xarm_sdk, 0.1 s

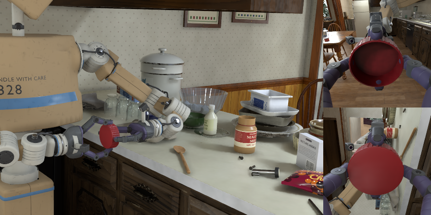R 370 129 168, 0 100 0, 0 0 -100, 65, tips 0 -42 146, 0 39 146. L 371 137 169, 0 -100 0, -100 0 -1, 66, tips 0 41 146, 0 -42 146. Camera 1432 -561 527, -75 63 -21, 64 77 4
right.set_servo_cartesian([370.0, 128.9, 168.1, -89.9, -0.2, 0.1])
right.set_gripper_position(435)
right.move_thumb(0.0, -42.5, 145.6)
right.move_index(0.0, 38.7, 146.1)
left.set_servo_cartesian([371.2, 136.7, 169.3, -103.2, -89.4, -166.9])
left.set_gripper_position(447)
left.move_thumb(0.0, 40.7, 146.1)
left.move_index(0.0, -42.2, 146.5)

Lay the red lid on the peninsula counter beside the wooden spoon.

right.set_servo_cartesian([370.1, 128.7, 168.1, -89.9, -0.1, 0.1])
right.set_gripper_position(334)
right.move_thumb(0.0, -0.3, 133.5)
right.move_index(0.0, -22.2, 113.2)
left.set_servo_cartesian([371.0, 136.6, 169.3, -102.3, -89.3, -167.8])
left.set_gripper_position(348)
left.move_thumb(0.0, 22.8, 143.1)
left.move_index(0.0, -14.4, 141.5)
